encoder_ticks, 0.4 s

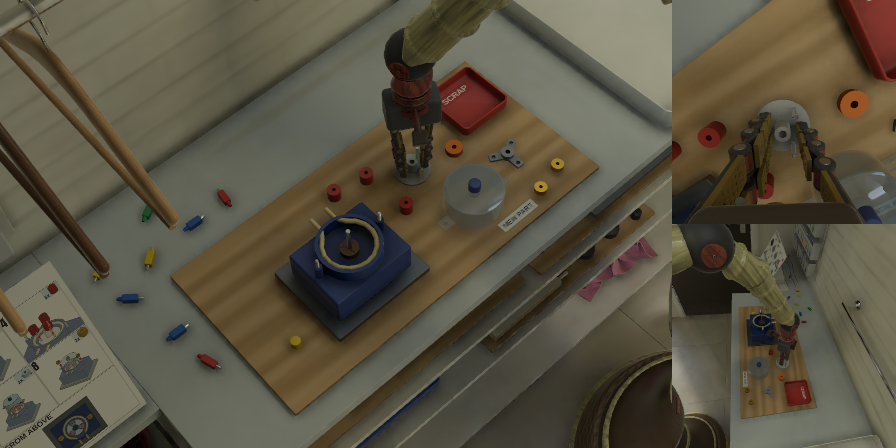R joints -12 49 28 73 0 31 52, 664 129 42, -1 -1 -100, -64 -76 1, 27. Torso joints 327. Camera -20 1000 1563, 39 -38 -84, -76 -64 -7
1917,2602,2364,2875,2043,2399,2640,27,327

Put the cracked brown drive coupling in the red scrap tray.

1903,2538,2358,2912,2044,2430,2725,40,327
